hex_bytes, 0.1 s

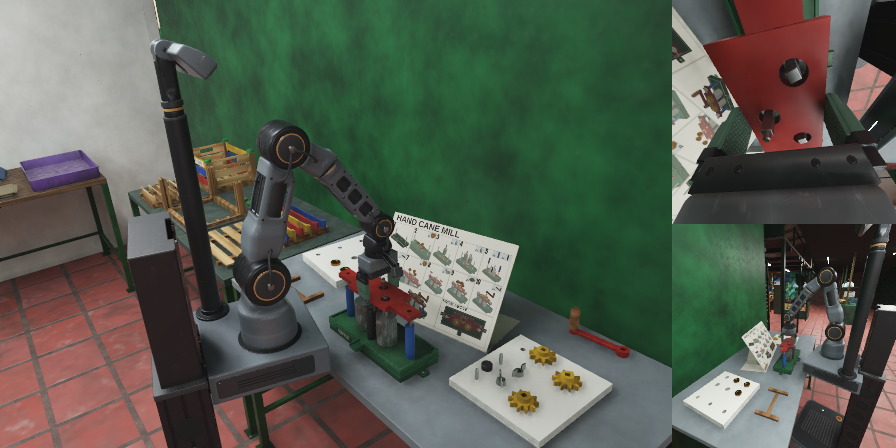R 63 734 1235, -1 100 0, -82 -1 -57, 90. Base. Camera 918, -3 40 92, 100 7 0

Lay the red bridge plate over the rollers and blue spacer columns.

80080082A80080080046B800800800
